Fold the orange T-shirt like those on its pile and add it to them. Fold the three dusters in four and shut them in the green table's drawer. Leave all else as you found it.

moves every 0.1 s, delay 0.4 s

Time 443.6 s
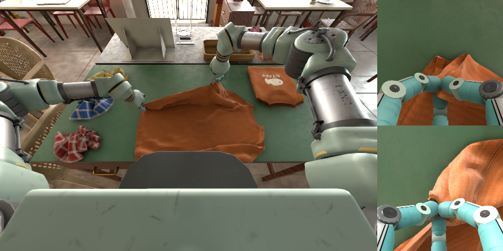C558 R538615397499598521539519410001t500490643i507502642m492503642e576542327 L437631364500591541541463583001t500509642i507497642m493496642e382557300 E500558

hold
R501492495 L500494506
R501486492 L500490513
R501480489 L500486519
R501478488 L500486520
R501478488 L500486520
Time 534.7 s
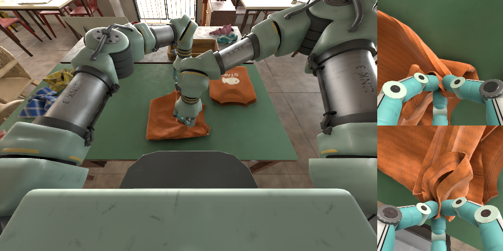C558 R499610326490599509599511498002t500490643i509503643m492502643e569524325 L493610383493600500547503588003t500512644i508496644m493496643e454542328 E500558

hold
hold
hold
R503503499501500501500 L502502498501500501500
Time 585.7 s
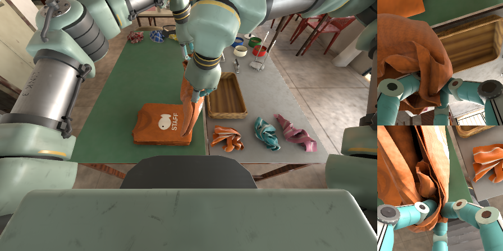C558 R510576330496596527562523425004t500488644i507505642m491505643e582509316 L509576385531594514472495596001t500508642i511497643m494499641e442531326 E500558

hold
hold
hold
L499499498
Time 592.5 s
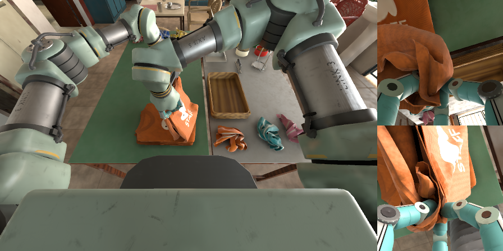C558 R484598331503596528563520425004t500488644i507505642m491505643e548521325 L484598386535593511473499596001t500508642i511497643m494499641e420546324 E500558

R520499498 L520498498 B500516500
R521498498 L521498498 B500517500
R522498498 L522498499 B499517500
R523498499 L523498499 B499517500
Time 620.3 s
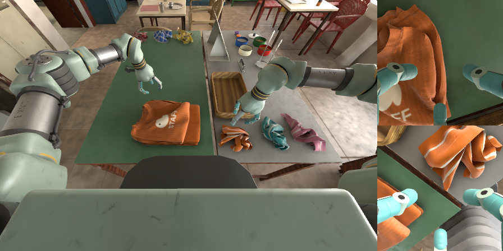C558 R558618335485599500518503402063t500461647i534520646m466520647e620545298 L448623391510598514473489596062t500539647i534480646m466480647e405553320 E500558

R498498498
hold
hold
hold
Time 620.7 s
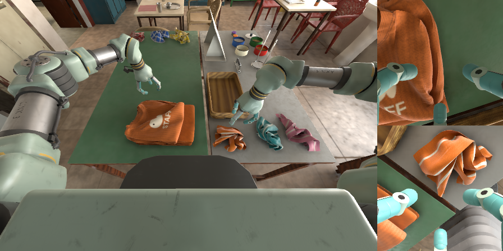C558 R557618335486599500518503402063t500461647i534520646m466520647e623545299 L447623391510598514472489595062t500539647i534480646m466480647e408553319 E500558

hold
hold
hold
R489497497501497499500i501500500m499500500 L503497497500501500500t500501500i501500500m499499500
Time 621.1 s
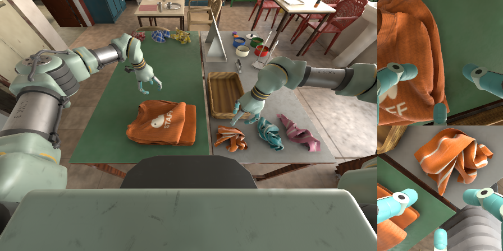C558 R558618335486599500518503402063t500461647i534520646m466520647e625545298 L449623391510598514473489596062t500539647i534480646m466480647e410553320 E500558

R480497496501494499500 L511495496500502501500
R466496494502489498500 L520492495500503502500
R456495493503486497500 L526490495500504503500t500501500i501499500m499499500
R448494491503483496500 L529489495500504503500t500501500
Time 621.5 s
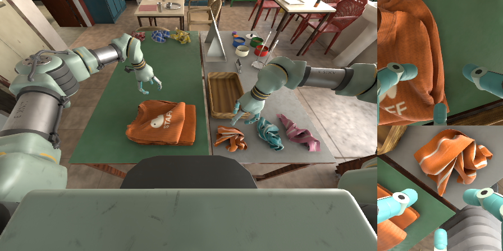C558 R558618335486599500518503402063t500461647i534520646m466520647e625545298 L449623391510598514473489596062t500539647i534480646m466480647e410553320 E500558

R444494490504482496500t500499500 L531488494500504503500t500502500i502499500m499499500
R443494490503482496500 L531488493501504503500t500501500m499500500
R443494490504481496500 L531488493501505503500t500501500m499500500
R444494490503481496500 L531488493501505503500t500501500m499500500
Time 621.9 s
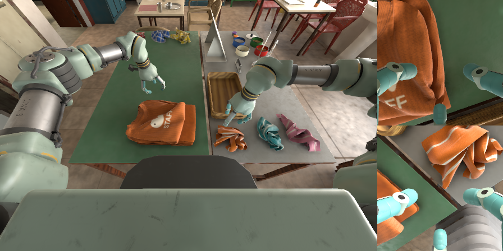C558 R547617333488599501530504405063t500461647i535520646m465520647e619544304 L455621390509599514476488596064t500540647i535480646m465480647e412552321 E500558

R445494490503481496500 L532488493500505503500m499499500
R444494490503482497500 L532488494500505502500t500501500
R444494491504482497500 L532488494500504503500t500501500i501499500m499499500
R444494490504482497500 L532488494500504503500
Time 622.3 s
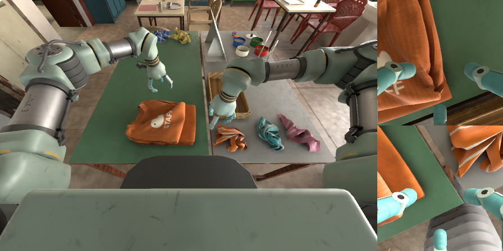C558 R530616330493600503549506413064t500460647i535520646m465520647e604542316 L465617388506599514481487597067t500542647i536479646m464479647e418549323 E500558

R444494490504482496500 L532488493500504503500t500501500i502499500m498499500
R445494490504482496500 L531488493500505503500t500501500
R446494490503482496500 L530488493500505503500m499500500
R454495492503484497500 L527490494500504502500
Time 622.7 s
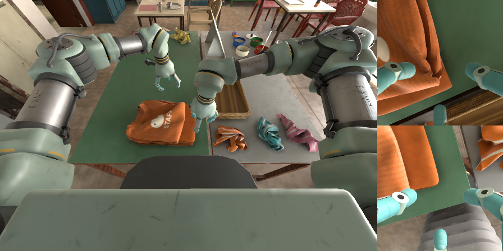C558 R512614327496600505567506426064t500460647i535520646m465520647e584539325 L475614387504599514487487598069t500543647i536479646m464479647e426546325 E500558

R464495493502488498500 L522492495500503502500
R478497495502493499500
L507496498
hold
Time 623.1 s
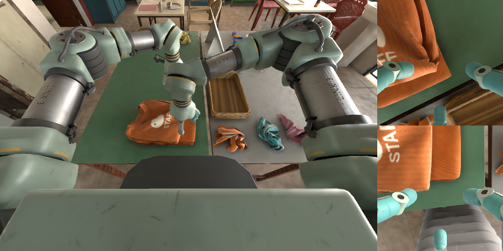C558 R492612324500600509582505443064t500460647i535520646m465520647e559536328 L487610385501599514493486599071t500543647i538478646m462478647e437543327 E500558

hold
hold
hold
R500501499 L501501498
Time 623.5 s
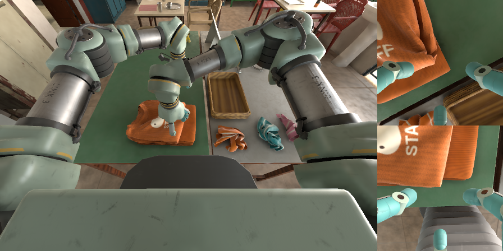C558 R486612323500599511585505448064t500460647i535520646m465520647e553535328 L490609385500599514495486599071t500543647i538478646m462478647e440542328 E500558

R500507499e500506500 L500507498e502511500
R500516499e500514500 L500516498e503519500
R501525499e500524500 L500526498e503528500
R501531499e501531500 L500531499e503533500
R501531499e501533500 L501531499e503534500
R501530499e501533500 L501529498e503533500
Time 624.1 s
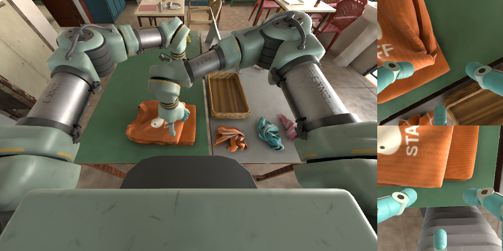C558 R486612323500599511585506448064t500460647i535520646m465520647e552535328 L490610385500599514495486599071t500543647i538478646m462478647e440542328 E500558

R500528498e501532500 L501528498e503532500
R500527498e501531500 L500526498e502531500
R500522498e501527500 L500522498e502528500
R500514499e502519500 L500514499e503521500
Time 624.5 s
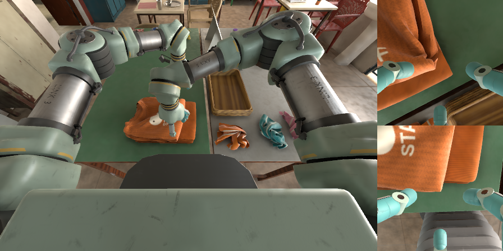C558 R486614323500599511585505448064t500460647i535520646m465520647e552535328 L490611385500599514495486599071t500543647i538478646m462478647e440543328 E500558

Re503511500
hold
hold
hold
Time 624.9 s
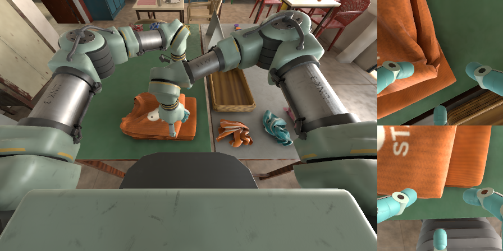C558 R486613323500599511585505448064t500460647i535520646m465520647e552535328 L490611385500599514495486599071t500543647i538478646m462478647e440543328 E500558

L500499498
hold
R500501498 L500501498t500499500i499501500m501500500
R498506496499499501500 L501505497500500499500
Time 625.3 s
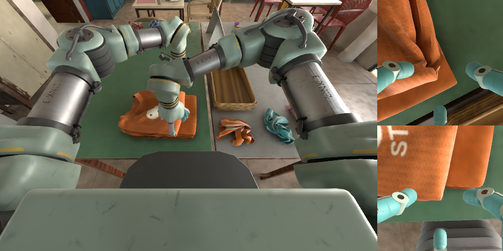C558 R486612323500599511585506448064t500460647i535520646m465520647e552534328 L490609385500599514495486599071t500543647i538478646m462478647e440542328 E500558

R496512493498499503500t500501500i499500500m501499500 L502511496
R494519490497499505500t500509498i490494498m510494498 L502519495500501498500t500491498i489506498m512507497
R493524489496500506500t500504500i497498500m503498500 L502524495499501498500t500496500i496502500m504502500
R494525491496500506500t500508498i490494498m510494498 L502526496t500492499i490505498m510506498
R496525493497500505500t500499501i502501501m498501501 L502524497499500498500t500502501i502499501m497499501
R499523496 L501523498
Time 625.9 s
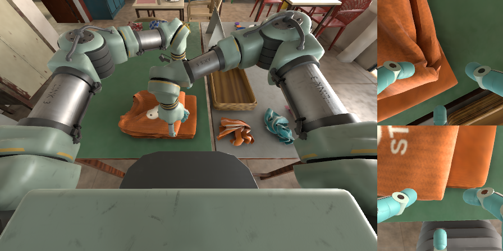C558 R486613323499600510586506449064t500460647i535520646m465520647e552536329 L490611385500599514495487599070t500543647i537479646m463478647e439543328 E500558

R500521497t500497501 L501521498
R500519498 L500519498
R500517499 L500518498
R500515499 L500516498
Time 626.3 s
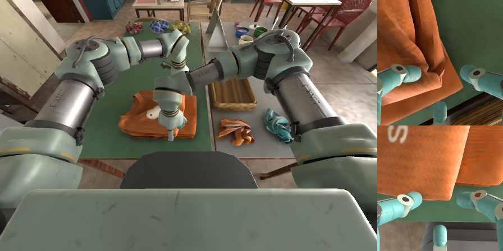C558 R483621320493600506585509448047t500467646i527515645m473515645e554544329 L491619384503599512495488599053t500536646i529483645m471483645e439549328 E500558

R501513499 L500514499
R500510499 L500511499i501499500
R500507499 L500508499
hold
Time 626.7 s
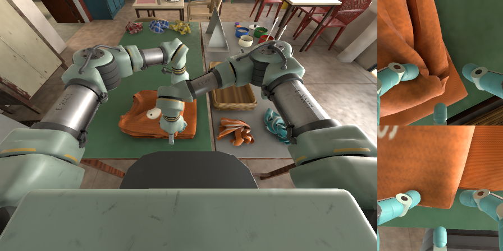C558 R483628319492600505585510448055t500464647i531518646m469518647e554549329 L491626383503599512495488599061t500539647i533481646m467481646e439553328 E500558

Li501499501
hold
hold
Ri499500500m501499500 L501501497t500499500i499500500m501500500
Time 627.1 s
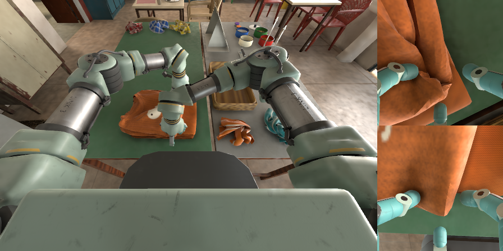C558 R483632320492600505585510448055t500464646i531518646m469518647e553552329 L491630384503599512495488599061t500539647i533481646m467481646e440556328 E500558

R501500500t500506499i492496498m508496498 L501501496t500493498i492504498m508505498
R501500501t500503500i497499500m503499500 Lt500497500i497501500m503501500
R501500502t500507499i492495498m509495498 L500500496t500493498i491504498m508505498
Rt500517495i482489493m519489492 L501500496t500484495i480511493m519511493
R501500501499500500500t500504501i498499501m501499501 L501500495t500497501i497500501m502501501
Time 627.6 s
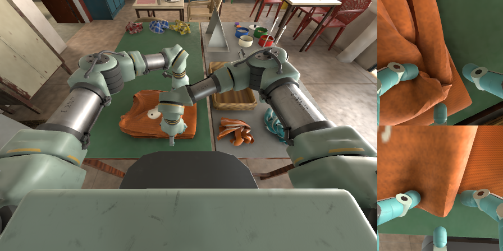C558 R483632320491599506585510448055t500465646i531518646m469518647e553553330 L491630384503599512495488599061t500539647i533481646m467481646e440556328 E500558

R501500501t500502500i498499500m502499500 Lt500501501i500499501m500500501
R501500501t500510497i489493496m511493496 L501499496t500497501i496502501m504502500
R500500502t500520491i475485485m526485485 L500499496t500500502i503498503m498498502
Rt500521490i475485484m525485484 L500499496t500496499i496502500m505503499
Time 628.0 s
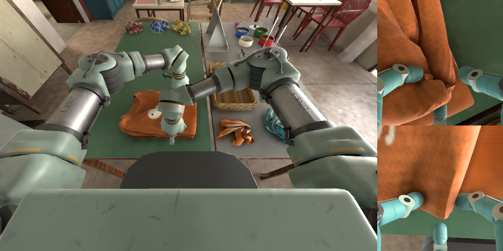C558 R483632321491599505585510449036t500471645i522512644m479512644e554552330 L491631383503599512495488599041t500530644i525486644m476486644e440556328 E500558

R500499501t500513494i485491491m515492491 L500499496t500501501i502498502m497498502
Rt500507498i491495496m508497497 Lt500494498i494502498m506504498
R501499501t500505499i494496498m505498499 L500499496t500499501i501498502m499499501
Rt500507498i491495496m508496497 Lt500496499i494502499m507504498
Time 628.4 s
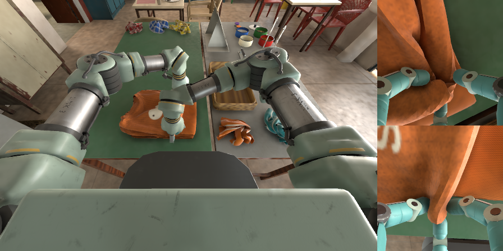C558 R483632321491599505585510449010t500483642i510506641m491505640e554553330 L491631382503599512495488599031t500525645i520489644m480489644e439557328 E500558

Rt500509497i489493494m510495495 L500499497t500487495i482509492m518510491
R500500501t500508497i491494495m508496496 Lt500475487i470516479m531518479
Rt500505499i494496498m504498499 L501499498t500476487i471515479m528516479
Rt500502500i497498500m501500500 Lt500487494i480508488m519510488
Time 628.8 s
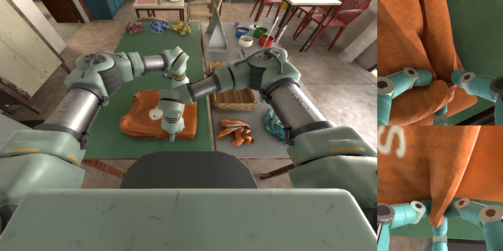C558 R483632322491600504585510449006t500485642i509506641m493503640e554553329 L491631381503599512495488599027t500523645i519491644m482489645e438556327 E500558

Rt500500501i500499501m499501502 Lt500494498i487503494m512507494
Rt500503499i496497498m503498499 Li488502495m511506495
R500500501t500503500i497497499m502499500 L500499498t500495499i489502496m510506496
Rt500507497i492494495m508495495 Lt500488494i481506489m517510489
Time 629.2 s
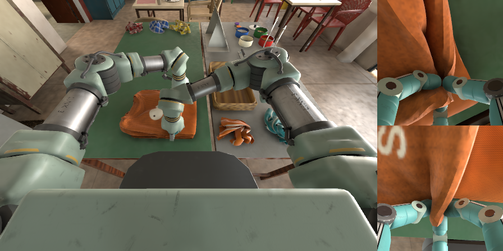C558 R483632322491600504585510449006t500485643i509506642m493504642e554553330 L491631381503599512495488599005t500512641i510499640m491495640e438556328 E500558

Rt500511495i487491492m512493492 Lm518510489
Rm511493493 L500500498t500489495i483505491m516509491
Rt500512494i485490490m514492491 Lt500488494i481506489m517510489
R501500501t500520488i477485481m523487482 Lt500483490i475509483m523513483
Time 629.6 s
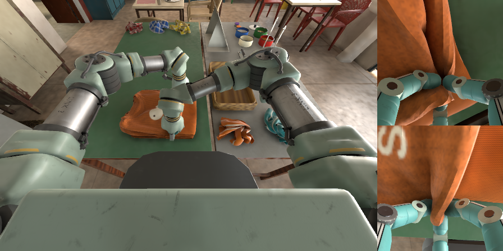C558 R483632322491599504585510449007t500485644i509507644m493505643e554553330 L491631381503599512495488599006t500513643i511499642m491495642e438556328 E500558

Rt500521487i475484480m524486480 L500499498i476509483m523513483
Rt500524485i473483476m526485476 Lt500479486i471512477m528516477
Ri472483476m527484476 L501499498t500478486i470512476m529517476
Ri472482475 L501499498t500478485m529517475
hold
Lt500478485
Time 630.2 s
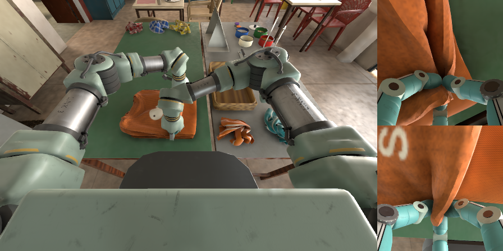C558 R483632323491599504585510449005t500486644i508506643m493504642e554553330 L491631380503599512495488599005t500512643i510499642m491495643e437556328 E500558

Rt500524484
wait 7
L501500499
hold
hold
hold
R502498501 L501498499
R504495501 L502495500
R506490501 L504491500
R508486500 L506487500
R510483500 L507484500
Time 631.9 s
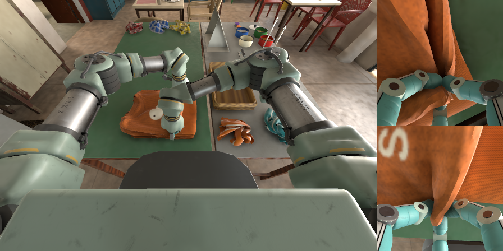C558 R483632323491599504585510449004t500487644i508506643m493504642e554553330 L491631380503599512495488599004t500511643i510499642m492495642e438557328 E500558

R510483499 L507484500
R509486499 L505486500
R506488499 L504489500
R504492500
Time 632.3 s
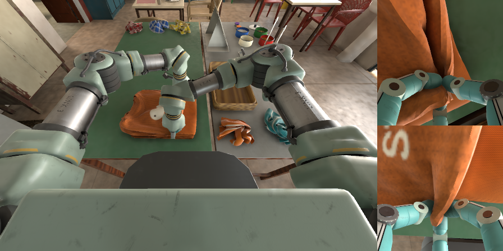C558 R484629323491600504585510449004t500487644i508506643m493504642e556551329 L493629380503599512495488599004t500511643i510499642m492495643e438555327 E500558

hold
hold
L500498499
hold
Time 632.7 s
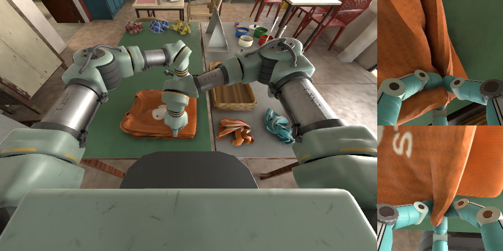C558 R487625323491599505585510449004t500487644i508506643m493504642e558547330 L494625381503599512495488599004t500511643i510499642m492495643e439553328 E500558

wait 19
R503498500 L503497499
R507498501 L506497500
R512497502 L510496502
R516497503 L512496503
R518496503 L513495504
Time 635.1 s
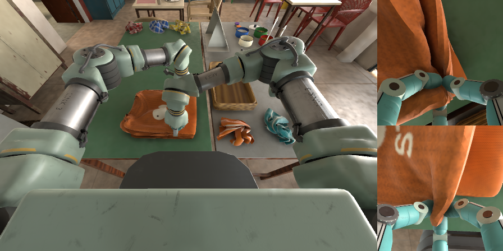C558 R487625323491600504585510449004t500487644i508506643m493504642e559547329 L494624381503599512495488599004t500511643i510499642m492495642e440552328 E500558

R519497503 L514496504
R519497503 L514497503
R518498503 L514498503
R518498503 L514498502501500500500
